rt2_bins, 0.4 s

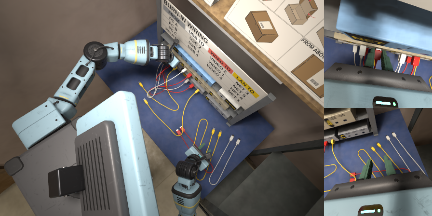R 453 -203 145, 76 -1 -65, 1 -100 2, 33. L 671 274 137, 49 0 -87, 0 -100 0, 19. Base. Camera 225 -119 1166, 19 21 -96, 76 -65 0

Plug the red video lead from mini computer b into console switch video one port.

0 128 128 128 128 128 128 179 123 127 127 128 130 127 255 128 128 128
